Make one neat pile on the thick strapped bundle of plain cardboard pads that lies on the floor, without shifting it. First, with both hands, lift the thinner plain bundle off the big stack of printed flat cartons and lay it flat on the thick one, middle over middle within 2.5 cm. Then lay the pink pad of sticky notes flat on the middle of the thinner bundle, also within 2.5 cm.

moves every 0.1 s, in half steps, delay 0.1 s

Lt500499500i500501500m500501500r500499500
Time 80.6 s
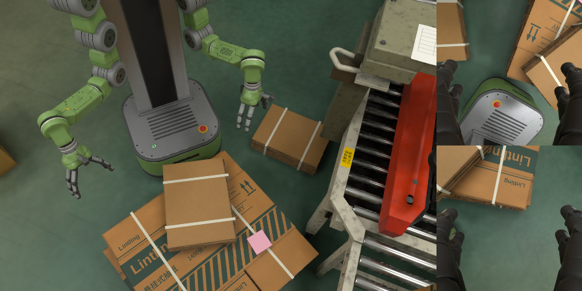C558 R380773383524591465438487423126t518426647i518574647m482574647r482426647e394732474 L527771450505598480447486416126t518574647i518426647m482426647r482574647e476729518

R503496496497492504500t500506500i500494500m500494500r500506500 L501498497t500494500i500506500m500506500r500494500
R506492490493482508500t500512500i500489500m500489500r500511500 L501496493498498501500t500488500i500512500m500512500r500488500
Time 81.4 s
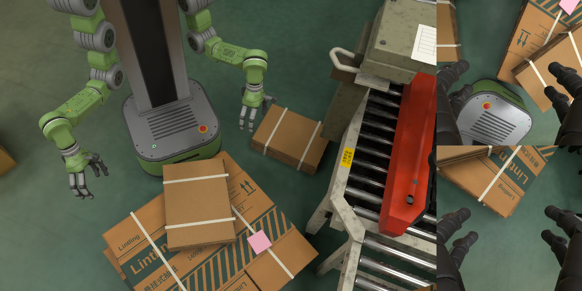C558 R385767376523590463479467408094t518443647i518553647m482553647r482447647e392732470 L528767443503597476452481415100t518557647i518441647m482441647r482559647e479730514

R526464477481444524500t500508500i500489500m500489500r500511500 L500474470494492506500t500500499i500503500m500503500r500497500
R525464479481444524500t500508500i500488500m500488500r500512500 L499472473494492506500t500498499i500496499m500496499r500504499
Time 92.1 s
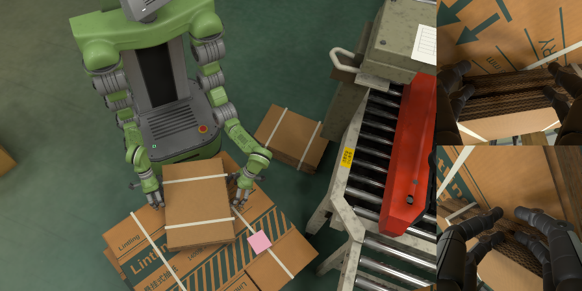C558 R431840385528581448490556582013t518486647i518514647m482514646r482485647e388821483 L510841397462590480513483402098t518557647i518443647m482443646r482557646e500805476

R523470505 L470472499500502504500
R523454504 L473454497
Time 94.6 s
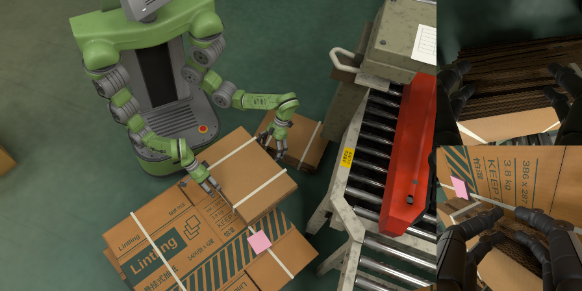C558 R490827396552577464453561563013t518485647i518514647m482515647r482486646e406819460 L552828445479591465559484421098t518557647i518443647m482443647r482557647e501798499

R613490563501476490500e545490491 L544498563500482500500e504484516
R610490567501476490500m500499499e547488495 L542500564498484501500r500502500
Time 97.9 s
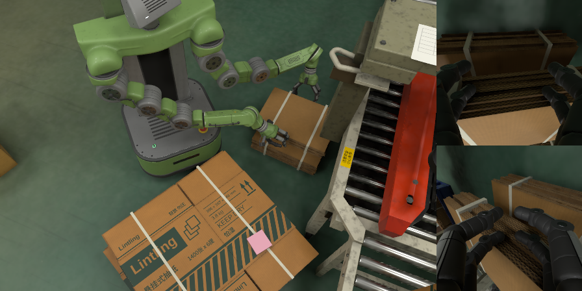C558 R572858471570570487437570534013t518485647i518514647m482515647r482485647e451807475 L609859541499594467587484452098t518557647i518443647m482445647r482556647e539796532

R515516528m500494499r500501500e509528509 L486542471m500497499e496546493
R517514527m500494498e510528506 L486540471e495544491
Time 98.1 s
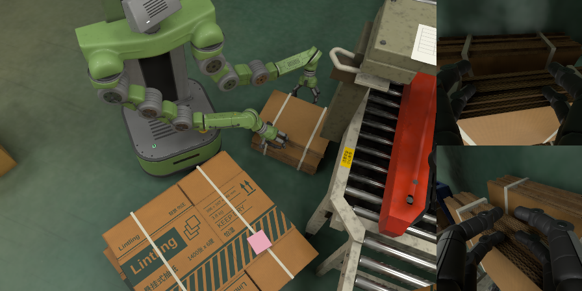C558 R572862471570570487437570534013t518485647i518514647m482515647r482485647e451811475 L609863541499594467586484452098t518557647i518443647m482445647r482555647e539800532

R517514527e510530506 L486540471r500507499e496546493
R517506527503496494500r500501499e508532507 L489534472e496544493
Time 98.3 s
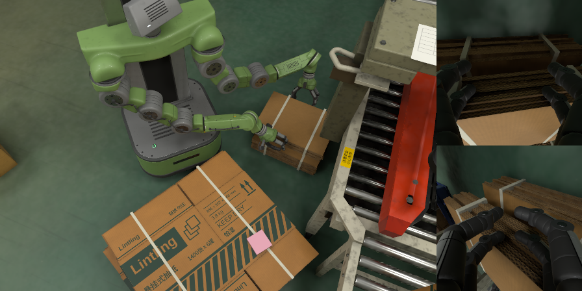C558 R572866471570570487437570534013t518485647i518514647m482515647r482485647e451815475 L609867541499594467587484452098t518557647i518443647m482445647r482555647e539804532

R515494528e508520507 L487520473m500496500e496530493
Rm500493498 L487508473r500508499
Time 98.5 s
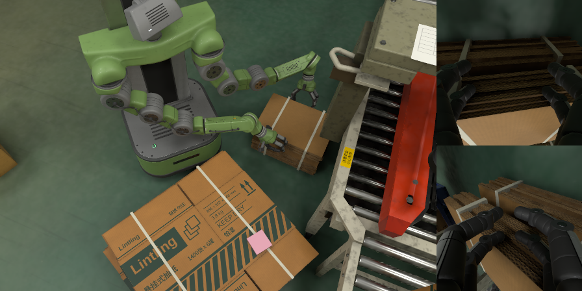C558 R572869471570570487437570534013t518485647i518514647m482515647r482485647e451820475 L609871541499594467587484453098t518557647i518443647m482444647r482555647e539808532

hold
hold
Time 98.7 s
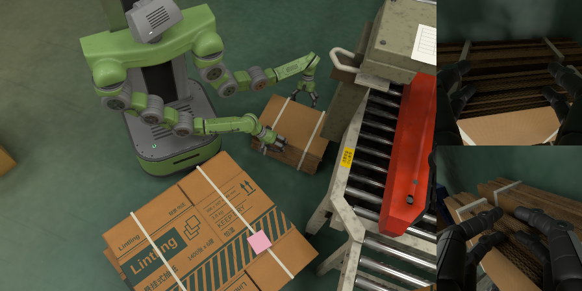C558 R572870471570570487437570534013t518485647i518514647m482515647r482485646e451821475 L609871541499594467587484453098t518557647i518443647m482444647r482555646e539809532

Rr500502500 Lr500508499
Lm500495499r500509499
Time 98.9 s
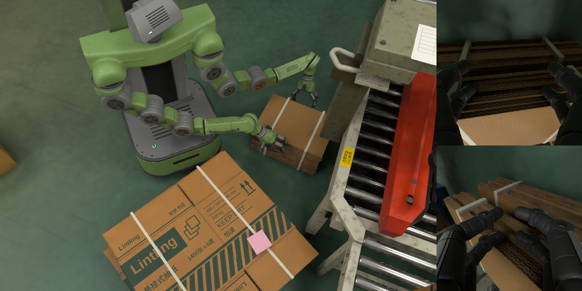C558 R572870471570570487437570534013t518485647i518514647m482515647r482485646e451821475 L609871541499594467587484453098t518557647i518443647m482445647r482555646e539809532

R514486526 L488510470
R515498524 L486520467
R514510522m500493498 L486528467
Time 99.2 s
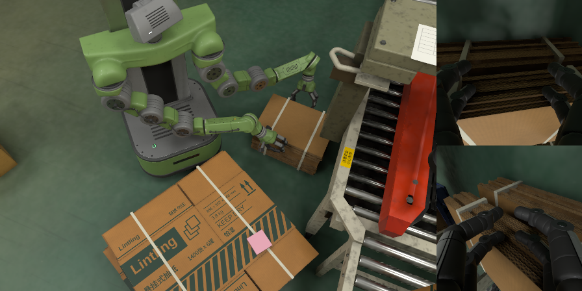C558 R572870471570570487437570534013t518485647i518514647m482515647r482485647e451821475 L609872541499594467587484453098t518557647i518443647m482445647r482555647e539809532

R513514523 L484534468m500494499r500510499
R512512525m500492498 L483532468
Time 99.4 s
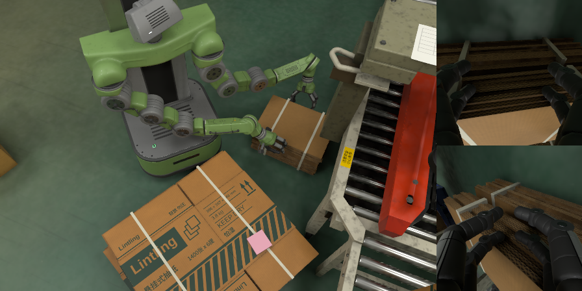C558 R572873470570570487437570534013t518485647i518514647m482515647r482485647e452821474 L609874541499594467587484453098t518557647i518443647m482445647r482555647e539810532

R512506525r500502499 L484528470
R513496527 L485520469
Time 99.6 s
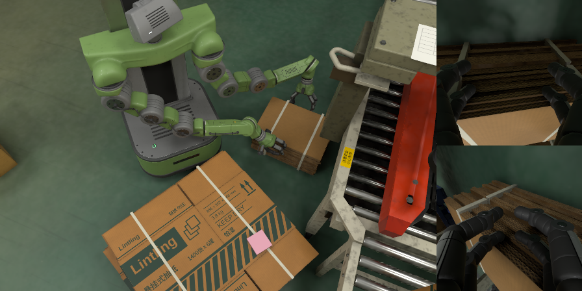C558 R572877470570570487437570534013t518485647i518514647m482515647r482485647e452821474 L609877540499594467587484453098t518557647i518443647m482445647r482555647e538811531

R513492527 Lr500511499
Rr500504499 Lm500493499
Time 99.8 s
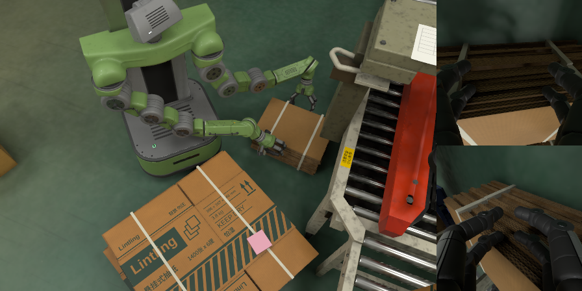C558 R572877470571569487438570534013t518485647i518514647m482514647r482484647e452821474 L609878540500594467587484453098t518557647i518443647m482445647r482556647e538812531

R514490526r500505500 L484516470
Rr500506500
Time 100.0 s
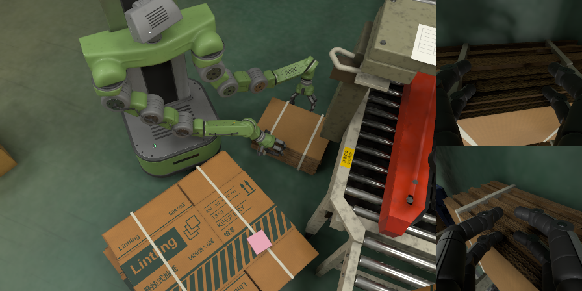C558 R572878470571569487438570534013t518485647i518514647m482513646r482483647e451821474 L609878540500594466587484453098t518557647i518443647m482445647r482556647e538812532

Ri500501500m500496499 Lt500499500m500494499r500510499
R508490518t500494500i500506500m500503499r500500499 L489512481i500501500m500499499r500503499
R501490502t500488500i500512500m500510499r500493499 L497506495t500492501i500511501m500510501r500491501
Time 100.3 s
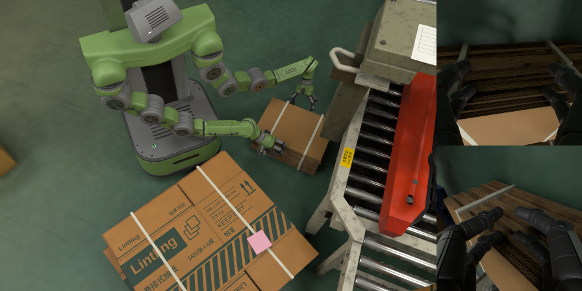C558 R572878470571569487438571534013t518485647i518515647m482513646r482483647e452821474 L609878540500594466587484453097t518557647i518443647m482445647r482556647e538812532

R494482489t500484500i500516500m500519499r500484499 L505490509t500483500i500524500m500524500r500477500
R491468480t500483500i500518500m500526500r500475500 L510466522t500476499i500535497m500537497r500464497
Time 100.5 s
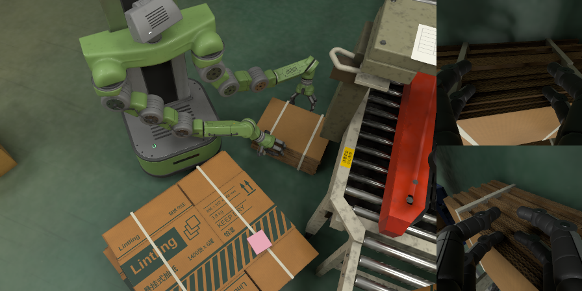C558 R572878470572569488438571534020t518482647i518518647m482514646r482484646e451822474 L609878540499594465587484453096t518556647i518444647m482444646r482556647e540811532

R488448479t500483500i500518500m500526500r500474500 L510440518t500482498i500526496m500527496
R490420485t500483500i500518500m500520501r500480500 L503422501501502497500t500513500i500482500m500481500r500517500
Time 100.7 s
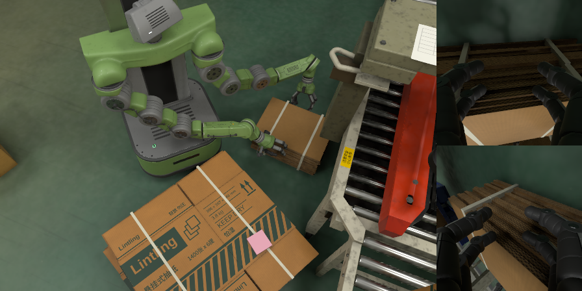C558 R571874468572568489438571534046t518468647i518530647m482530646r482470646e449823473 L610875542497593464586484452058t518539647i518466647m482466647r482535647e541808534

R482406485498500501500t500483500i500518500m500516501r500484500 L493422470502502492500
R471402477496500502500t500483499i500518499m500515500r500485500 L481432440503504485500
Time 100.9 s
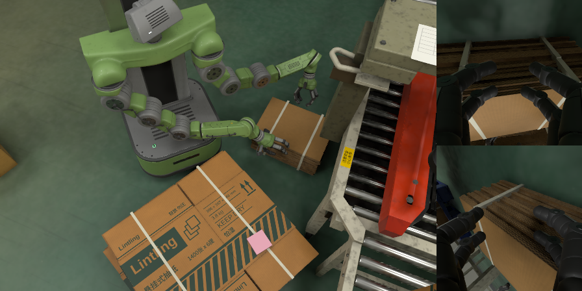C558 R570866466573568490438571534068t518457647i518541647m482545646r482455646e447825472 L610867543498593464586483452049t518536646i518472646m482472646r482529646e541806534

R461408471496500505500t500483499i500518499m500516500r500484500 L473450414503506480500
R455416468496500505500t500482500i500518500m500517500r500483500 L470462400502510478500
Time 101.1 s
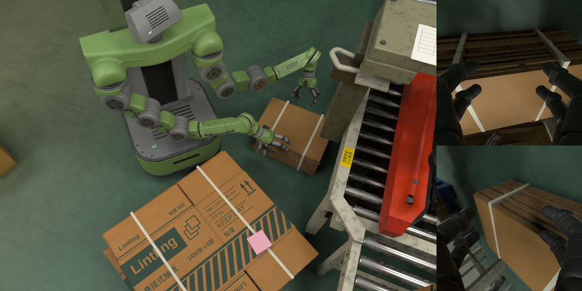C558 R568858465572568489438571534085t518449647i518550647m482551647r482449646e446826471 L610862539502594465585480451081t518550647i518453647m482453647r482547647e536808530

R454426466495500503500t500488501i500516500m500515500r500485500 L467470395499512478500
R452432467493500504500i500509500 L464474394499512478500
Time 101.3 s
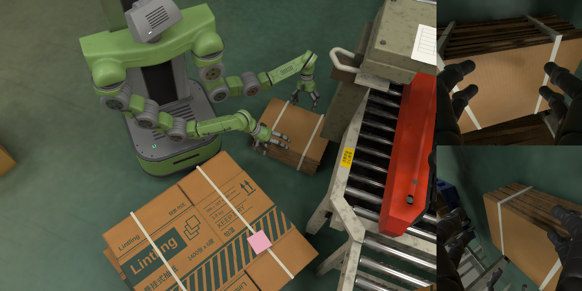C558 R562847461571569488437571532115t518434647i518565647m482565647r482435647e444827470 L606856526510594467581473448088t518552647i518448647m482448647r482552647e528813523

R450438468494500506500t500495499 L464476394500514479500
R449442466494500506500t500497499 L465478396500516479500
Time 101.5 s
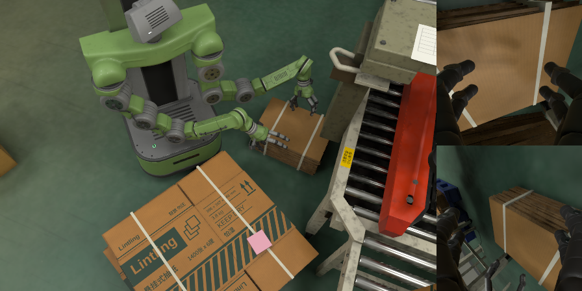C558 R557840457571570486436571530126t518428647i518574647m482574647r482426646e443828469 L603853515517593466576466444088t518552647i518448647m482448647r482552647e521817518

R449448466494500506500 L465476396498518480500
R452450467494500506500 L465476396498520480500
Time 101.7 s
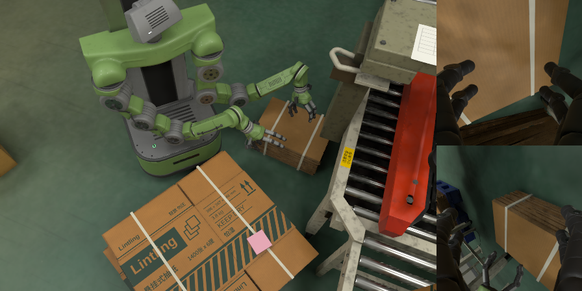C558 R553835455570570486435570529126t518426647i518574647m482574647r482426647e442828468 L600851507521592467571462441088t518552647i518448647m482448647r482552647e515820513

R450456468494500506500t500501500 L466474398498522480500
R450458468493500504500 L466476398498522483500
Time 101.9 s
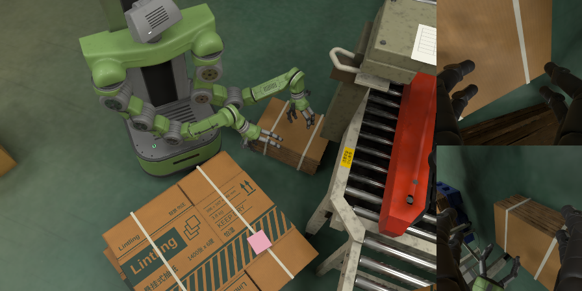C558 R548830451569571484434570528126t518425646i518574647m482574647r482426647e441828466 L597849495525590465564457436088t518552647i518448647m482448647r482552647e509822510

R449462469494500506500 L466476398498524485500
R450466471494500506500 L468476397500526484500
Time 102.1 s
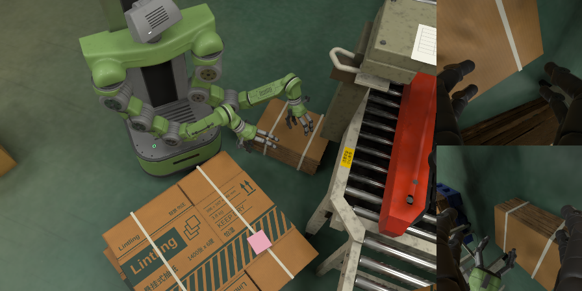C558 R542825448568572483433569526126t518426646i518574647m482574647r482426647e440828465 L594846484529588463555453431088t518552647i518448647m482448647r482552647e505824508

R451470470494500506500 L468476397499528482500
R452474471494500506500 L469478398500528484500
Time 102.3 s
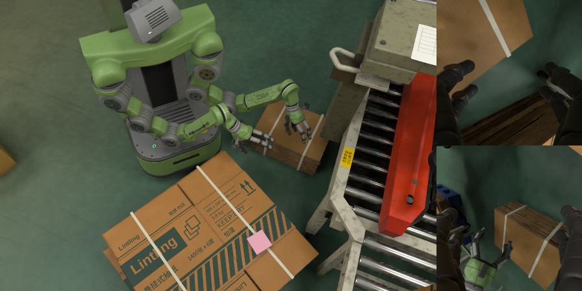C558 R536820444566572481432569524126t518426646i518574647m482574647r482426647e439828464 L590843470531586460544450425088t518552647i518448647m482448647r482552647e503825505

R452476474496500505500 L469478398502528483500
R452478476496500505500 L468478397502530483500
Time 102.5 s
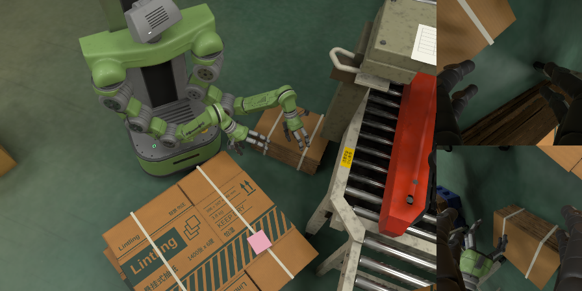C558 R532818441565573480431568523126t518426646i518574647m482574647r482426647e438828463 L587841461532585458535448422088t518552647i518448647m482448647r482552647e502825503

R454480475494500506500 L468478397503530485500
R455484477495500507500 L468480397503530485500
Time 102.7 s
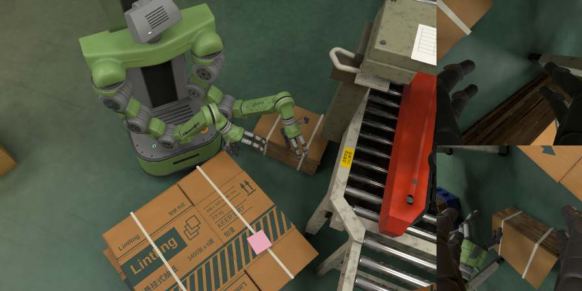C558 R526815438564574479429568521126t518426646i518574647m482574647r482426647e437828462 L583839447532583455520448417088t518552647i518448647m482448647r482552647e502825501

R456488479495500507500 L468482397503530485500
R459488479496500505500 L466482398505530484500
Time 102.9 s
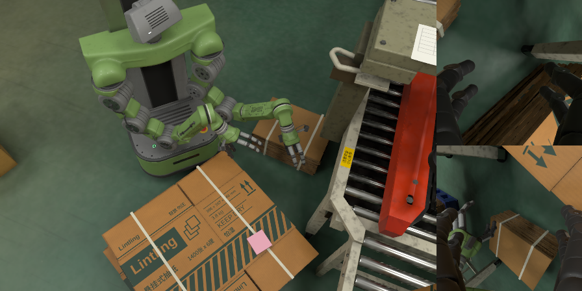C558 R521814435562575477428566520126t518426646i518574647m482574647r482426647e436827461 L580837436532582453508448415088t518552647i518448647m482448647r482552647e503825498

R459490479496498505500 L465482398506530483500
R459492479496498505500 L462484398507530484500
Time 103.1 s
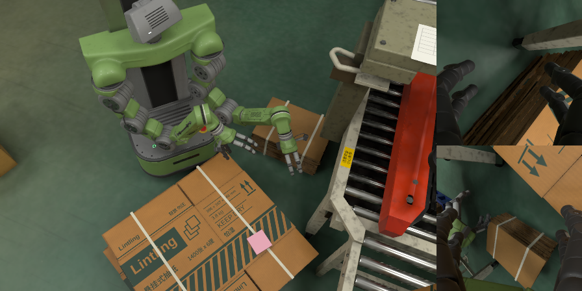C558 R516813433561575476427565518126t518426646i518574647m482574647r482426647e434827460 L577835425531582452495450413088t518552647i518448647m482448647r482552647e504824494

R460494481494500506500 L460486399507530484500
R463494482495500507500 L460486399506532483500
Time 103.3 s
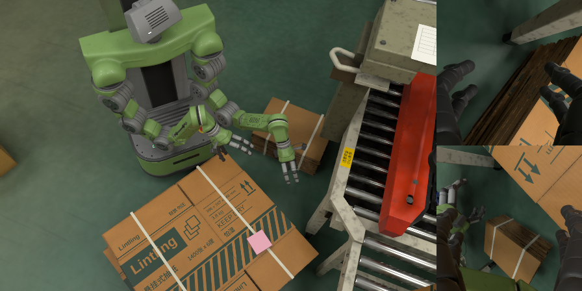C558 R512812430560576476425565517126t518426646i518574647m482574647r482426647e432827459 L573833413531581451483454413088t518552647i518448647m482448647r482552647e505822489

R463496482497498506500 L458486400506532483500
R463498482496498505500 L455488402506530483500
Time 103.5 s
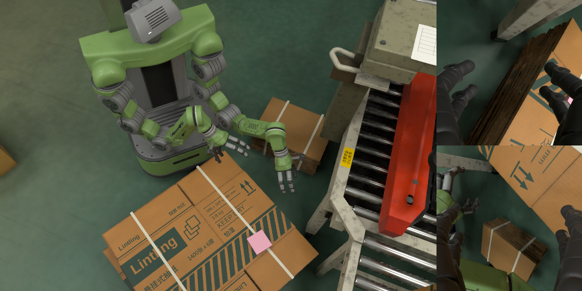C558 R508811428558577474424563515126t518426646i518574647m482574647r482426647e430827458 L568832402530581450470458414088t518552647i518448647m482448647r482552647e506820483

R464498484496498505500 L452488401508530482500
R464498484497498506500 L450490402508530482500
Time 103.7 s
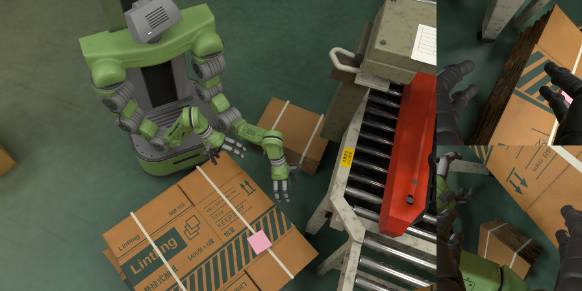C558 R504811426557577473423562514126t518426646i518574647m482574647r482426647e428827458 L564831391529581449458463417088t518552647i518448647m482448647r482552647e506818477

R464500484497498506500 L449490403508530482500
R498498501500500500500 L498498501500500500500
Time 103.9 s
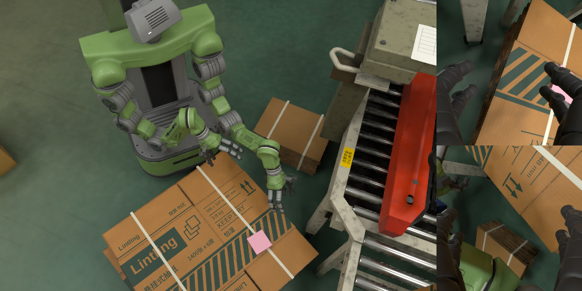C558 R500811424556578473421561512126t518426646i518574647m482574647r482426647e426826457 L559830380529581449447469421088t518552647i518448647m482448647r482552647e506816471

hold
hold
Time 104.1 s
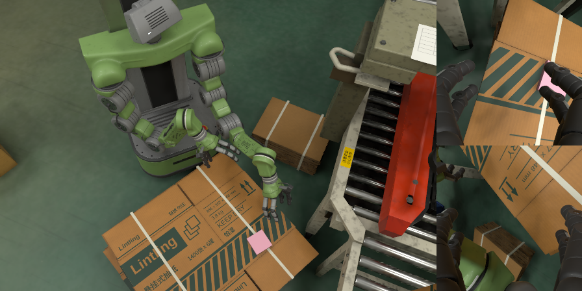C558 R497811423555579472421560512126t518426646i518574647m482574647r482426647e425826457 L555829374528581449441473424088t518552647i518448647m482448647r482552647e506814469

hold
R500500500 L503500501
